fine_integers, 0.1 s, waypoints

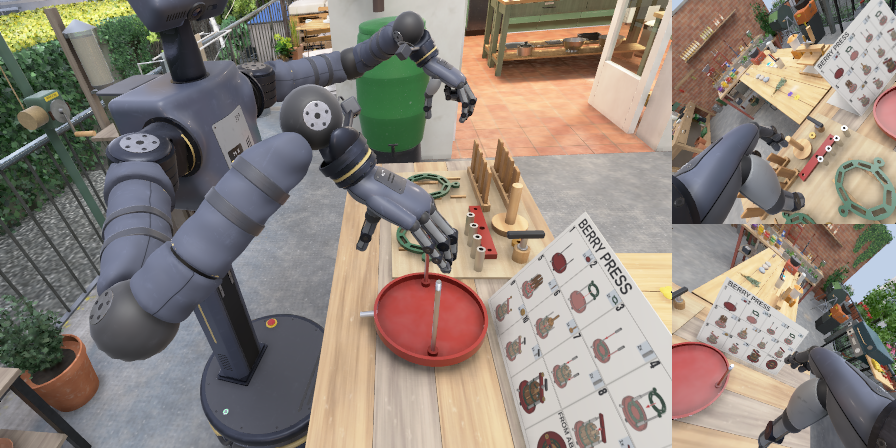R 538 -290 387, 0 0 -100, 100 0 0, 96, tips 15 -12 123, 21 106 124, 4 106 125, -13 107 122, -28 104 102. L 564 259 364, 0 0 -100, -99 14 0, 70, tips 15 -3 124, 24 -87 126, 6 -91 125, -10 -40 66, -21 -39 60. Base. Camera 598 -704 745, -28 75 -59, 95 28 -10
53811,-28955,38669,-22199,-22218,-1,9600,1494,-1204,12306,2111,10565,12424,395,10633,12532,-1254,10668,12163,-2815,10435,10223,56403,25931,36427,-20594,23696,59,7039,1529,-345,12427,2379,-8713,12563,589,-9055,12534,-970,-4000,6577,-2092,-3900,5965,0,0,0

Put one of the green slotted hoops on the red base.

53800,-28880,38682,-22207,-22221,2,9600,1492,-1200,12307,2112,10562,12425,393,10631,12533,-1256,10666,12164,-2816,10434,10224,56235,30051,28427,-18560,25318,57,4309,1529,-1917,12442,2379,-7613,12563,588,-7412,12535,-974,-4030,6573,-2057,-3826,5993,-2,0,-9
